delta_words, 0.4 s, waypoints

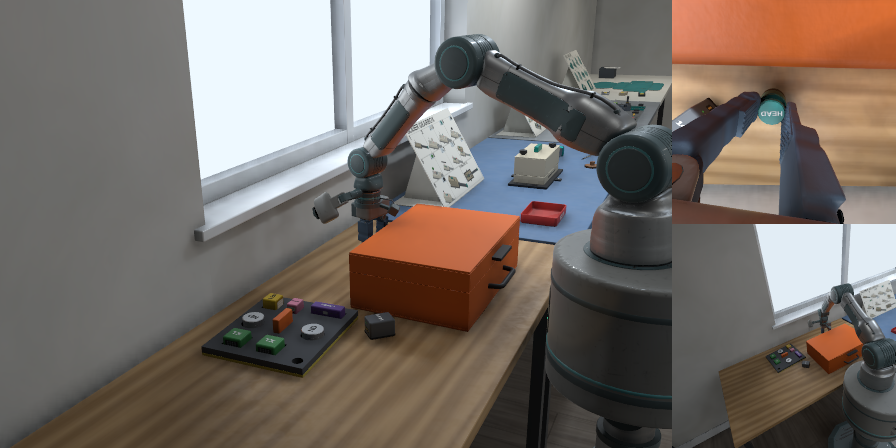R 64 643 1634, 0 100 0, -70 0 -72, 30. Base. Camera 685, -1 32 95, 100 3 0

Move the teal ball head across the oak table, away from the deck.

R right 15 up 68 away 47 cw 11 close 30 B500500500
